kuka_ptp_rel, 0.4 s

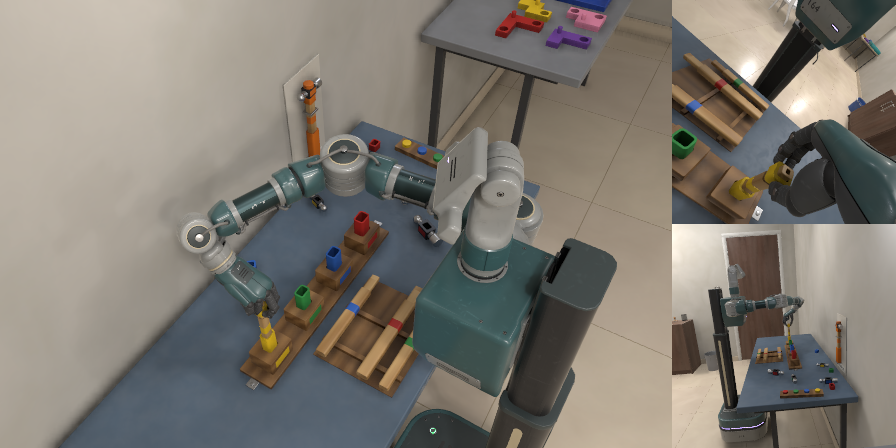R joints 94 -4 -99 60 -49 104 59, 457 129 212, -2 1 -100, -99 -10 1, 18, tips 16 31 124, 24 65 125, 6 64 125, -10 42 56, -22 42 51. Torso joints 616. Base. Camera -130 646 1304, 39 -54 -74, -83 -55 -4

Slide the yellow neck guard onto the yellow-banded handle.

PTP_REL {A1 -0.78, A2 -0.14, A3 -0.44, A4 -0.10, A5 -0.53, A6 -0.64, A7 -0.35}
GRIP(3.4)
SET_thumb({thumb_x -1.6, thumb_y -0.2, thumb_z 0.6})
SET_index({index_x -0.9, index_y -1.3, index_z 0.3})
SET_ring({ring_x 0.4, ring_y 1.1, ring_z -1.1})
